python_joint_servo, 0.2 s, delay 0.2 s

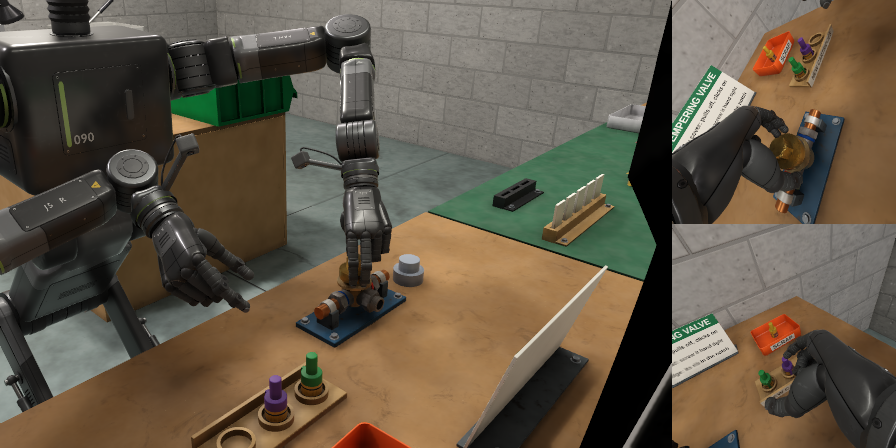R joints 61 33 -75 124 8 -92 141, 498 -48 162, 54 54 -64, 71 -71 0, 45, tips 15 6 124, 15 88 126, 6 44 74, -10 41 66, -21 39 60. L joints 109 54 -127 107 83 -28 15, 489 204 90, 0 0 -100, -75 66 0, 62, tips 15 -8 124, 23 -86 125, 6 -85 125, -10 -40 66, -22 -39 60. Torso joints 288. Base. Camera 1042 -486 563, -60 69 -40, 75 66 2
right.servo_j([1.068, 0.568, -1.308, 2.167, 0.138, -1.605, 2.453])
right.gripper.move(0.045)
right.move_thumb(0.015, 0.006, 0.124)
right.move_index(0.015, 0.088, 0.126)
right.move_middle(0.006, 0.044, 0.074)
right.move_ring(-0.010, 0.041, 0.066)
right.move_little(-0.021, 0.039, 0.060)
left.servo_j([1.908, 0.934, -2.225, 1.864, 1.442, -0.491, 0.268])
left.gripper.move(0.062)
left.move_thumb(0.015, -0.008, 0.124)
left.move_index(0.023, -0.086, 0.125)
left.move_middle(0.006, -0.085, 0.125)
left.move_ring(-0.010, -0.040, 0.066)
left.move_little(-0.022, -0.039, 0.060)
torso.move(0.288)
base.move(0.000, 0.000, 0.000)

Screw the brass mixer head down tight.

right.servo_j([1.070, 0.569, -1.307, 2.167, 0.141, -1.605, 2.453])
right.move_index(0.016, 0.087, 0.125)
right.move_middle(0.007, 0.043, 0.074)
right.move_little(-0.022, 0.039, 0.059)
left.servo_j([1.714, 0.951, -1.963, 1.996, 0.884, -0.890, 1.121])
left.move_index(0.023, -0.085, 0.125)
torso.move(0.287)
